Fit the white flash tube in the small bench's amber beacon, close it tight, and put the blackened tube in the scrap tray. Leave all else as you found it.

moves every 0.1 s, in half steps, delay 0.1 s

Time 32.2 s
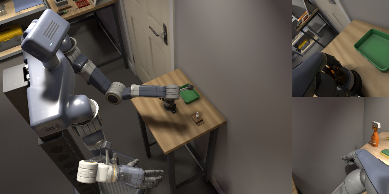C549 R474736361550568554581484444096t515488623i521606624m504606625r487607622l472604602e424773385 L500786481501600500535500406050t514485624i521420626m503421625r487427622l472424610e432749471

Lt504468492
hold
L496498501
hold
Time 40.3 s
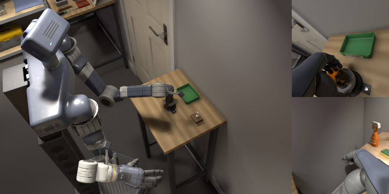C549 R474736361550568554581484444096t515488623i521606624m504606625r487607622l472604602e424773385 L500784481500600500462500407063t515493624i521414626m504414626r487414622l473413609e419761476

L498496502500592500500
L496494501500592500500
L498494502500584500500
L497492504500552498500
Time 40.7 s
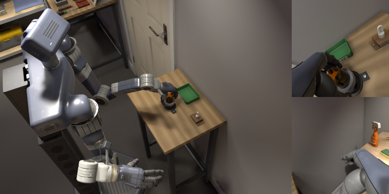C549 R474736361550568554581484444096t515488623i521606624m504606625r487607622l472604602e425773385 L500783481500600500411500453063t515492624i521414626m504414626r487414622l473412609e408768485

L497490504500518498500
L498488502
L498488500
hold
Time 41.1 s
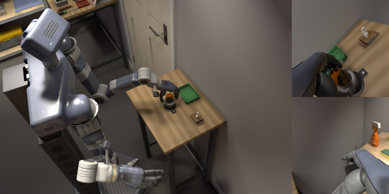C549 R474736361550568554581484444096t515488623i521606624m504606625r487607622l472604602e424773385 L500781481501600500403501475063t515492624i521414626m504414626r487414622l473412609e407769487

hold
hold
Rm500499500 L498498502
Ri498500500m500485500r500492501l500499501
Ri496500500m500453485r500462496l502480507
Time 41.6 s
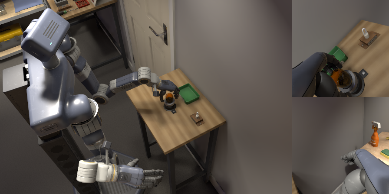C549 R474736361550568554581484444096t515488623i521606624m504602625r487605622l472604602e424773385 L500780481501600500403501475063t515492624i521414626m504414626r487414622l473412609e407769487

Ri495500500m501445465r502437471l505448498
Rm502460454r502448450l507438471
Ri498500500m502483465r502475452l505460452
Rr501496474l502488464
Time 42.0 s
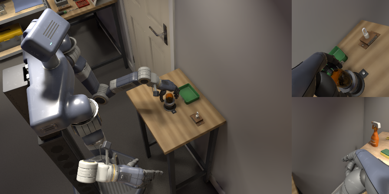C549 R474736361550568554581484444072t515488623i516604624m506545580r489540575l479538577e424773385 L500780481501600500403501475063t515492624i521414626m504414626r487414622l473412609e408769487

Rl500501483
hold
Rt500508501i500492501r500500499l500500497 Lt500492500i500508500m500509500r500508500l500508500
Rt500512501i500489501 Lt500488500i500512500m500512500r500512500l500511500
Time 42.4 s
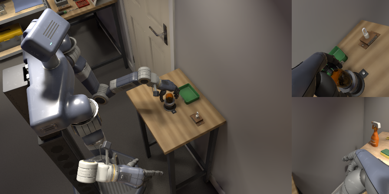C549 R474736361550568554581484444071t515488623i515605624m506543575r490540567l478539561e424773385 L500780481501600500403501475062t515492624i521415626m504415626r487414622l473413610e408769487

Rt500514501i500488501 Lt500488500i500512500m500512500r500512499l500510499
Rt500513500i500487500 Lt500490500i500513500m500513500r500513499l500510499
Rt500513500i500486500 Lt500490500i500506500m500506500r500506500l500506500
Rt500513500i500488500 L498498502500502500500t500503500i500500499r500505500l500505500
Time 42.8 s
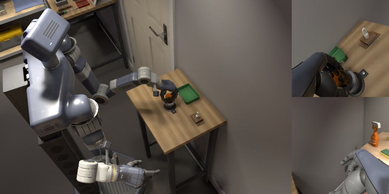C549 R474736361550568554581484444045t515505624i515587625m506543575r490540567l478539560e424773385 L500780481501600500403501475036t515480625i521428626m504430626r487431621l473428609e408769487

Rt500512500i500487500 Lt501486497i500509498m500504498r500504500l500505500
Rt499500500i500499500 Lt503470490i499518495m501509496
Rt501509499i501490499m500500498r500501498l501500499 Lt504458483i499524493m501511495
Rt500501500i500497500m500501500r500500499l501500500 Lt504460484
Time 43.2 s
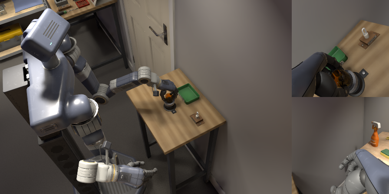C549 R474736361550568554581484444028t515516624i516576625m506543574r490540566l478539559e424773385 L500780481500600500403500476033t515477624i521428626m504430625r487436621l472433609e408769487

Rt500503500 L498496502t504461484i499527492m500514496r500502500l500502500
Rt500506499i500495499m500500501 L498492502i499527491m500515495
R499500508500498500500t501521496i502480495m500500497r500501498l500501498 L498488502i499528491
R502504516500496500500t500504500i500496500m500500499r500501500l500501500 L498488502t504464486i499527492
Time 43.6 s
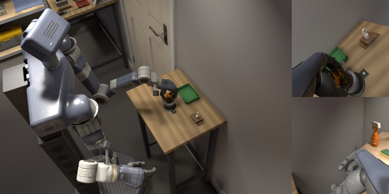C549 R474736361550568554581484444019t515523624i516569625m506544574r490540566l479539559e424773385 L500779482500600500403501476033t515476624i521427626m503430626r487437621l472435609e408768487

R507510535498492502500t500495501i499508502m500500501r500500501l500500501 L498492502t504466487i499526492m501514495
R514516557498488502500 L498494502t504468489i500524493m501513496
R519520572497484504500 Lt503471490i500521494m501512496
R521522578497482504500 Lt503473491m501511496
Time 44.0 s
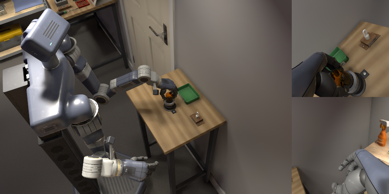C549 R477739371545569556586485450020t515523624i515571626m506544574r490540566l479539560e421774391 L500778482500600500403500476033t515477624i521428626m503430626r487437621l472435609e409768487

R520522580497482504500t500499500 L498496500t502474492
R520524580499482504500 L498492500
R521524578499482504500 L498484500t503470490i499522494
R521524578498482502500 L498474500t503468489
